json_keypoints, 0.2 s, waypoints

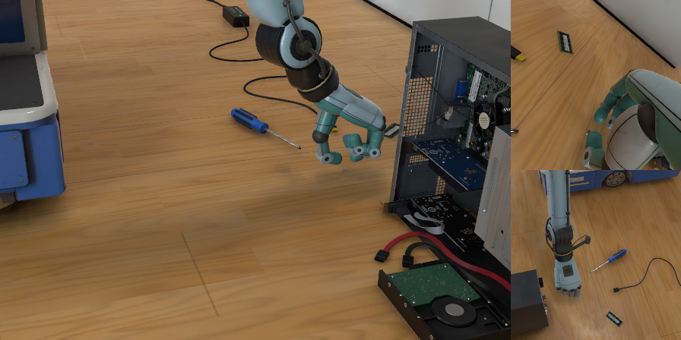R 330 731 18, 0 0 -100, 0 100 0, 6, tips 21 39 128, 22 73 130, 7 52 88, -12 48 79, -25 47 71. Camera 1283 236 573, -83 29 -47, 32 95 3
{"arm": {"points": [330.7, 731.2, 138.0, 330.2, 718.0, 18.1, 330.2, 743.6, 18.0], "thumb": [20.8, 39.1, 127.8], "index": [21.5, 73.1, 129.6], "middle": [7.5, 51.9, 88.4], "ring": [-11.7, 48.1, 78.9], "little": [-25.3, 46.6, 71.1]}}

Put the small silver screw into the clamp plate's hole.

{"arm": {"points": [330.1, 730.6, 135.9, 329.7, 717.5, 15.9, 329.8, 743.1, 15.9], "thumb": [20.7, 39.0, 127.9], "index": [21.5, 73.2, 129.6], "middle": [7.4, 51.5, 87.9], "ring": [-11.7, 48.1, 79.0], "little": [-24.9, 46.5, 71.8]}}
